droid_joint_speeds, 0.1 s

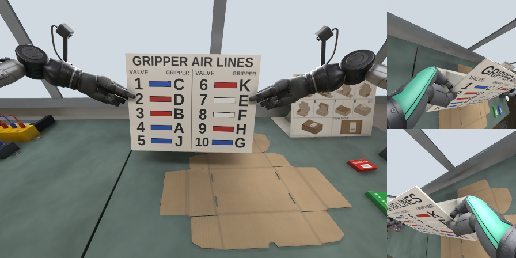R joints 119 69 -97 92 133 -54 58, 587 -204 259, -11 94 -33, 87 -7 -50, 0, tips 14 40 124, 17 51 125, 6 45 63, -10 42 56, -22 42 51. L joints 106 57 -81 79 131 -63 53, 614 167 258, -24 -91 -32, -86 5 50, 0, tips 15 -39 124, 17 -50 125, 6 -45 63, -10 -42 56, -22 -41 51. Torso joints 170. Base. Camera 192 -4 428, 81 -4 -58, -4 -100 1

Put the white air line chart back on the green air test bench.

[0.15, 0.37, 0.10, 0.55, -0.17, -0.07, 0.36, 1.00, 0.000, 0.000, 0.000, 0.000, 0.000, 0.000, 0.000, 0.000, 0.000, 0.000, 0.000, 0.000, 0.000, 0.000, 0.000, 0.04, 0.43, 0.09, 0.61, -0.04, 0.02, 0.26, 1.00, 0.000, 0.000, 0.000, 0.000, 0.000, 0.000, 0.000, 0.000, 0.000, 0.000, 0.000, 0.000, 0.000, 0.000, 0.000, 0.000, 0.000, 0.000, 0.00]
